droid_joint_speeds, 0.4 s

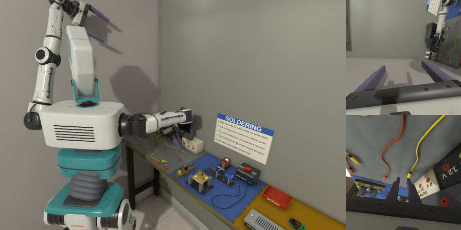R joints 87 51 -106 85 -105 104 -24, 425 -462 849, -31 -51 -80, 85 -52 0, 24. L joints 157 -7 100 8 121 99 -90, 452 41 1616, 62 -64 -45, -51 10 -85, 128. Torso joints 347. Base. Camera -722 -426 1516, 94 2 -34, 4 -100 4

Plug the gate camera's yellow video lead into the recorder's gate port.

[-0.06, -0.10, -0.01, -0.29, -0.04, -0.11, -0.16, 0.82, 0.00, 0.00, 0.00, 0.00, 0.00, 0.00, 0.00, 0.00, 0.000, 0.000, 0.000, 0.000]
